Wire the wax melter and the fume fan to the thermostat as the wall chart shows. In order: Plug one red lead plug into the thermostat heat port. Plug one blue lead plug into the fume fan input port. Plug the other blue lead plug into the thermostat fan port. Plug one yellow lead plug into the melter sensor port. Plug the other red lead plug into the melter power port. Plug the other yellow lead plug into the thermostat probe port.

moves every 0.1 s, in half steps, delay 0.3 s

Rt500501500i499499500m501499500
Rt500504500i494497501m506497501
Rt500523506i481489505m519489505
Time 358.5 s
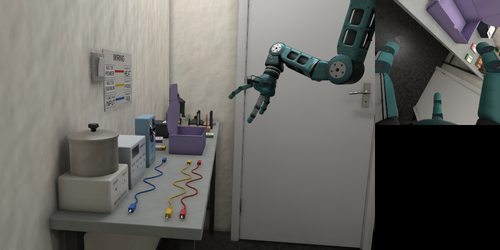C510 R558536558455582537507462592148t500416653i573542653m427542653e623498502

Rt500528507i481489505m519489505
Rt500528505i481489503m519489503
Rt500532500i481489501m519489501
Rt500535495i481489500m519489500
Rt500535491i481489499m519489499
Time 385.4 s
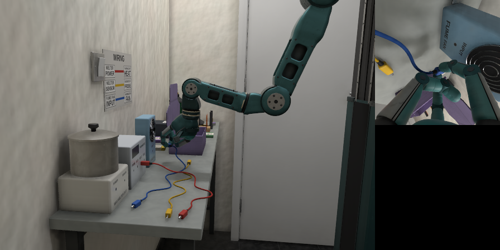C510 R481567527447571547447429546021t500529604i510506648m487508649e567522497

R497494496500450500500
R497494496500452500500
R495494497500458500500
R495496497500468500500
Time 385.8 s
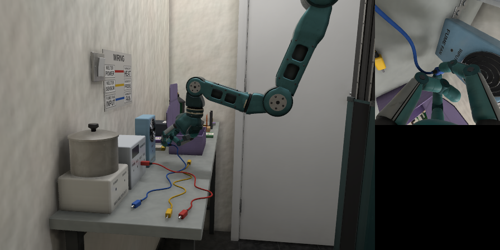C510 R480566526435571528435429528021t500529604i510506648m487508649e569523499

R497496496500478500500
R500498498
hold
hold
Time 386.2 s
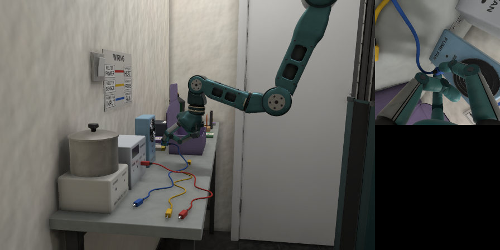C510 R480565525430571511430429511021t500529604i510506648m487508649e569523500

R493514493
R486526488500498502500
R483530485
R483526487
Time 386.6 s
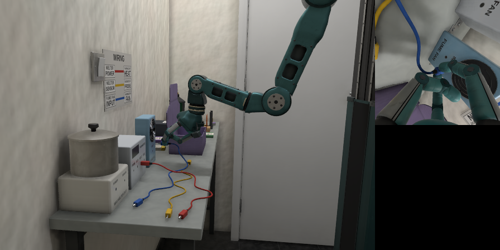C510 R479565525430571510430429510021t500529604i510506648m487508649e569523501

R486516492
R489506498
R492500501
R490500502
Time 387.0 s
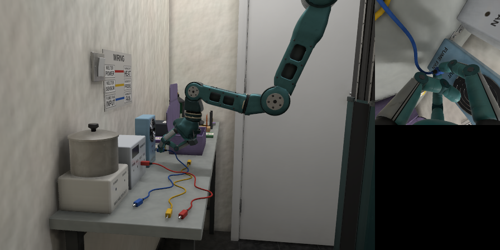C510 R476571522430570510430429510021t500529604i510506648m487508649e567522500

R490500502
R486500503
R484500503
R482500503
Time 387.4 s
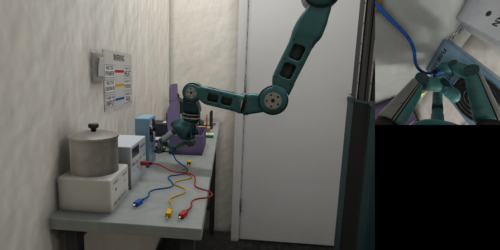C510 R474571522430570510430429510021t500529604i510506648m487508649e566522500

R482498503
R484498503
hold
hold
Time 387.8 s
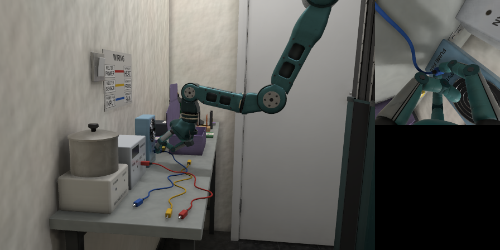C510 R473571522430571510430429510021t500529604i510506647m487508649e564521501

R484500503
R482500503
R478500504t500500499
R478500504
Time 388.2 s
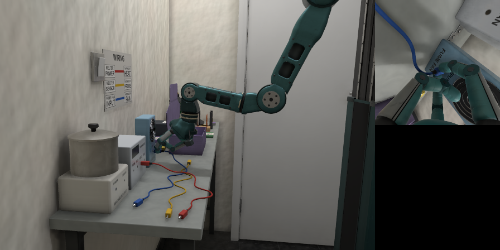C510 R473571522430571510430429510021t500529604i510506647m487508649e564521501

R476498504
R480500504t500500501
R478498504
R476498504t500500502
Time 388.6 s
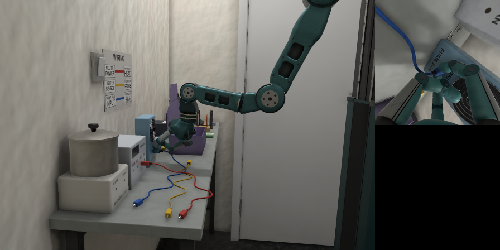C510 R472571522430571510430429510021t500529603i510506647m487508649e563521501

hold
hold
hold
hold
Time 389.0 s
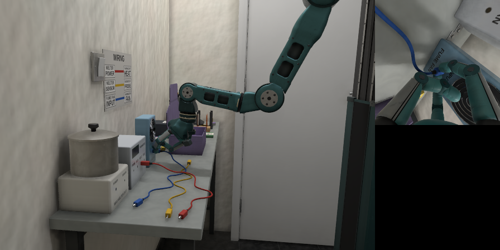C510 R472571522430571510430430510021t500529605i510506647m487508648e562520501

R486498503
R496498501
R500498500
R504500499
R506500499
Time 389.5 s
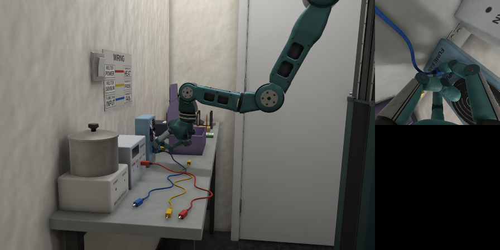C510 R472571523430571510430429510021t500529606i511506647m487507648e563521501

hold
R504500499t500500501
hold
hold
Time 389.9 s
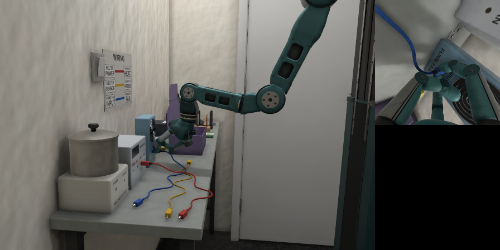C510 R472571522429570510431429510021t500529605i511506648m487508649e564521501

Rt500500498
Rt500500497i502501498m499501498
Ri508504499m492504499
hold
Rt500500501i508504498m492504498
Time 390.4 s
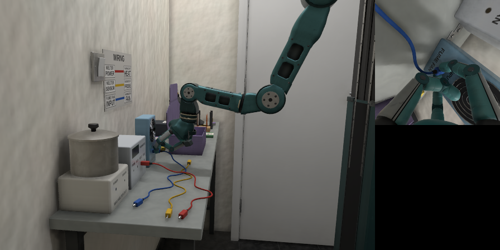C510 R472571522429570510431429510022t500529605i511506648m487508649e564521501

Ri508505502m495503502
Rt500500502i504502504m499501504
Rt500500502i499499503m503498503
Ri497498503m502499503
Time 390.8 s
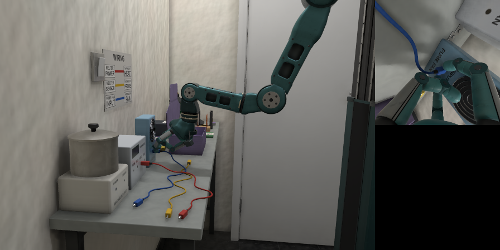C510 R473571522429570510430429510035t500529604i520511646m478512647e565521501

Ri498499503
hold
hold
hold
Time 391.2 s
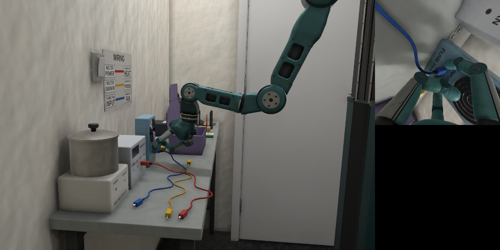C510 R473571522429570510430429510034t500529606i520512651m479512652e565521501

R512482498
R521468492
R520468468500496500500
R511480441500490500500
R500490413500486500500
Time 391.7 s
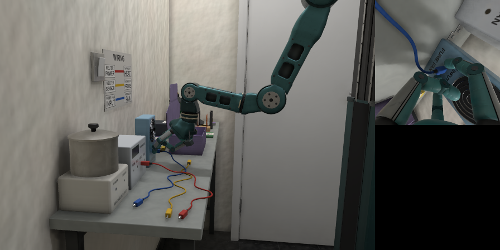C510 R474569522429570510430429510035t500529606i520512652m479512652e567522500

R492498392500482500500
R490500382500480500500
R492500381500480500500
R493502383500476500500
